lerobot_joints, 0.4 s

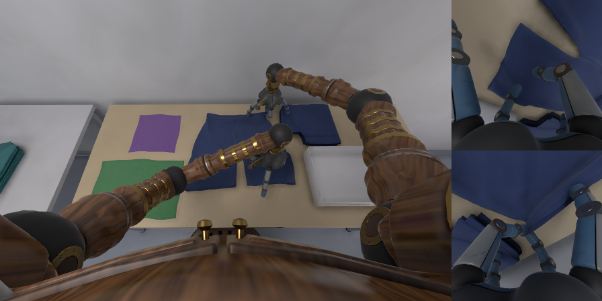R joints 34 69 -102 64 71 -74 37, 789 -273 855, -1 -8 -100, 100 -1 -1, 0, tips 0 -11 173, 115 0 177, 1 9 172, -116 0 177. L joints -5 29 -64 98 26 -108 -27, 441 -206 892, 2 -1 -100, 20 98 0, 40, tips 0 30 179, 146 0 158, 0 -30 179, -146 0 157. Torso joints 479. Base. Camera 102 -5 1704, 46 -1 -89, -3 -100 0
{"right_j1.pos": 33.6, "right_j2.pos": 68.8, "right_j3.pos": -101.9, "right_j4.pos": 63.8, "right_j5.pos": 71.4, "right_j6.pos": -73.6, "right_j7.pos": 36.7, "right_grip.pos": 0, "right_thumb_x.pos": 0.0, "right_thumb_y.pos": -10.7, "right_thumb_z.pos": 173.4, "right_index_x.pos": 115.4, "right_index_y.pos": 0.4, "right_index_z.pos": 177.0, "right_middle_x.pos": 1.2, "right_middle_y.pos": 8.7, "right_middle_z.pos": 171.8, "right_ring_x.pos": -115.7, "right_ring_y.pos": 0.0, "right_ring_z.pos": 176.9, "left_j1.pos": -5.2, "left_j2.pos": 29.2, "left_j3.pos": -63.7, "left_j4.pos": 97.6, "left_j5.pos": 26.3, "left_j6.pos": -108.4, "left_j7.pos": -26.8, "left_grip.pos": 21, "left_thumb_x.pos": 0.0, "left_thumb_y.pos": 30.2, "left_thumb_z.pos": 179.1, "left_index_x.pos": 146.1, "left_index_y.pos": -0.3, "left_index_z.pos": 157.6, "left_middle_x.pos": -0.2, "left_middle_y.pos": -29.8, "left_middle_z.pos": 178.7, "left_ring_x.pos": -146.1, "left_ring_y.pos": 0.0, "left_ring_z.pos": 157.3, "t1.pos": 479.2, "forward.pos": 0.0, "left.pos": 0.0, "turn_left.pos": 0.0}

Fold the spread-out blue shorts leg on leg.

{"right_j1.pos": 33.6, "right_j2.pos": 68.8, "right_j3.pos": -101.9, "right_j4.pos": 63.8, "right_j5.pos": 71.4, "right_j6.pos": -73.6, "right_j7.pos": 36.7, "right_grip.pos": 0, "right_thumb_x.pos": 0.0, "right_thumb_y.pos": 7.2, "right_thumb_z.pos": 160.5, "right_index_x.pos": 115.7, "right_index_y.pos": 0.3, "right_index_z.pos": 176.9, "right_middle_x.pos": 0.3, "right_middle_y.pos": -16.6, "right_middle_z.pos": 152.0, "right_ring_x.pos": -115.8, "right_ring_y.pos": 0.0, "right_ring_z.pos": 176.9, "left_j1.pos": -16.3, "left_j2.pos": 34.7, "left_j3.pos": -62.3, "left_j4.pos": 90.0, "left_j5.pos": 30.8, "left_j6.pos": -104.7, "left_j7.pos": -23.7, "left_grip.pos": 21, "left_thumb_x.pos": 0.0, "left_thumb_y.pos": 30.1, "left_thumb_z.pos": 179.1, "left_index_x.pos": 146.1, "left_index_y.pos": -0.3, "left_index_z.pos": 157.6, "left_middle_x.pos": -0.2, "left_middle_y.pos": -30.4, "left_middle_z.pos": 179.5, "left_ring_x.pos": -146.4, "left_ring_y.pos": 0.0, "left_ring_z.pos": 156.9, "t1.pos": 479.2, "forward.pos": 0.0, "left.pos": 0.0, "turn_left.pos": 0.0}
